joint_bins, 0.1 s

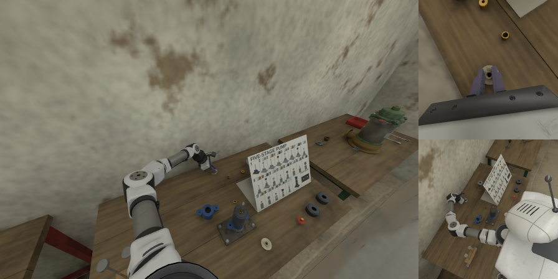R joints -13 78 106 67 60 55 71, 766 -331 27, -20 -53 -82, -94 35 0, 17. Torso joints 671. Base. Camera 248 -38 735, 71 -35 -61, -44 -90 0

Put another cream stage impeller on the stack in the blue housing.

125 133 128 137 126 131 129 0 128 128 128 128
